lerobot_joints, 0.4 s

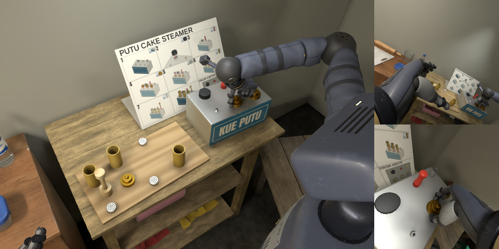R joints 112 65 -115 117 74 -112 142, 437 -404 137, 0 1 -100, -11 -99 -1, 38, tips 15 20 124, 24 73 125, 6 73 125, -10 42 56, -22 42 51. L joints 28 42 49 133 100 -97 73, 350 292 400, 22 -92 -32, -97 -18 -15, 96, tips 15 12 123, 21 -106 124, 4 -106 125, -13 -107 122, -28 -104 102. Torso joints 623. Camera 133 315 859, 38 -54 -75, -80 -59 2
{"right_j1.pos": 112.4, "right_j2.pos": 65.4, "right_j3.pos": -115.1, "right_j4.pos": 116.6, "right_j5.pos": 74.4, "right_j6.pos": -111.7, "right_j7.pos": 142.1, "right_grip.pos": 40, "right_thumb_x.pos": 14.7, "right_thumb_y.pos": 19.8, "right_thumb_z.pos": 124.2, "right_index_x.pos": 24.3, "right_index_y.pos": 73.0, "right_index_z.pos": 125.4, "right_middle_x.pos": 6.5, "right_middle_y.pos": 73.4, "right_middle_z.pos": 125.2, "right_ring_x.pos": -9.7, "right_ring_y.pos": 41.9, "right_ring_z.pos": 56.1, "right_little_x.pos": -21.8, "right_little_y.pos": 41.5, "right_little_z.pos": 51.4, "left_j1.pos": 28.0, "left_j2.pos": 42.4, "left_j3.pos": 48.6, "left_j4.pos": 133.4, "left_j5.pos": 100.2, "left_j6.pos": -96.5, "left_j7.pos": 73.4, "left_grip.pos": 100, "left_thumb_x.pos": 15.0, "left_thumb_y.pos": 12.0, "left_thumb_z.pos": 123.1, "left_index_x.pos": 21.1, "left_index_y.pos": -105.7, "left_index_z.pos": 124.2, "left_middle_x.pos": 4.0, "left_middle_y.pos": -106.2, "left_middle_z.pos": 125.3, "left_ring_x.pos": -12.6, "left_ring_y.pos": -106.9, "left_ring_z.pos": 121.5, "left_little_x.pos": -28.2, "left_little_y.pos": -104.4, "left_little_z.pos": 102.2, "t1.pos": 623.0}

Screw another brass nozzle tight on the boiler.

{"right_j1.pos": 113.6, "right_j2.pos": 60.6, "right_j3.pos": -118.2, "right_j4.pos": 108.7, "right_j5.pos": 85.5, "right_j6.pos": -114.0, "right_j7.pos": 158.4, "right_grip.pos": 42, "right_thumb_x.pos": 14.6, "right_thumb_y.pos": 18.0, "right_thumb_z.pos": 124.3, "right_index_x.pos": 24.3, "right_index_y.pos": 74.7, "right_index_z.pos": 125.4, "right_middle_x.pos": 6.5, "right_middle_y.pos": 75.3, "right_middle_z.pos": 125.3, "right_ring_x.pos": -9.7, "right_ring_y.pos": 42.1, "right_ring_z.pos": 55.8, "right_little_x.pos": -21.3, "right_little_y.pos": 41.0, "right_little_z.pos": 51.8, "left_j1.pos": 28.0, "left_j2.pos": 42.3, "left_j3.pos": 48.6, "left_j4.pos": 133.4, "left_j5.pos": 100.3, "left_j6.pos": -96.5, "left_j7.pos": 73.4, "left_grip.pos": 100, "left_thumb_x.pos": 15.0, "left_thumb_y.pos": 12.0, "left_thumb_z.pos": 123.1, "left_index_x.pos": 21.1, "left_index_y.pos": -105.6, "left_index_z.pos": 124.2, "left_middle_x.pos": 4.0, "left_middle_y.pos": -106.2, "left_middle_z.pos": 125.3, "left_ring_x.pos": -12.6, "left_ring_y.pos": -106.9, "left_ring_z.pos": 121.5, "left_little_x.pos": -28.2, "left_little_y.pos": -104.4, "left_little_z.pos": 102.2, "t1.pos": 623.1}
